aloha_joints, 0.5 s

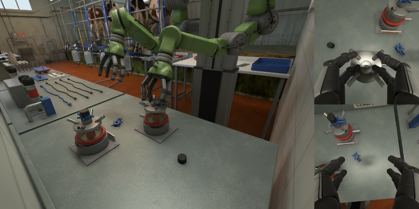R joints 4 -16 65 73 41 -120 131, 567 -235 214, 41 -3 -91, -8 -100 0, 103, tips 18 -60 147, 18 59 146, -18 61 147, -18 -61 147. L joints -30 -23 73 54 14 -95 149, 542 3 146, 48 0 -88, 2 -100 1, 46, tips 19 31 147, 18 -30 147, -18 -23 146, -18 22 146. Torso joints 824. Base. Camera 928 365 383, -67 -60 -44, -65 76 -4
[-0.519, -0.404, 1.280, 0.947, 0.252, -1.655, 2.602, 0.36, 0.019, 0.031, 0.147, 0.018, -0.030, 0.147, -0.018, -0.023, 0.146, -0.018, 0.022, 0.146, 0.078, -0.273, 1.127, 1.272, 0.722, -2.103, 2.290, 0.82, 0.018, -0.060, 0.147, 0.018, 0.059, 0.146, -0.018, 0.061, 0.147, -0.018, -0.061, 0.147, 0.824, 0.000, 0.000, 0.000]

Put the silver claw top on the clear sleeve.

[-0.521, -0.402, 1.257, 0.942, 0.237, -1.622, 2.596, 0.36, 0.019, 0.031, 0.147, 0.018, -0.031, 0.147, -0.018, -0.007, 0.141, -0.018, 0.006, 0.141, 0.078, -0.274, 1.127, 1.272, 0.722, -2.103, 2.290, 0.81, 0.018, -0.059, 0.146, 0.018, 0.059, 0.146, -0.018, 0.061, 0.147, -0.018, -0.061, 0.147, 0.824, 0.000, 0.000, 0.000]
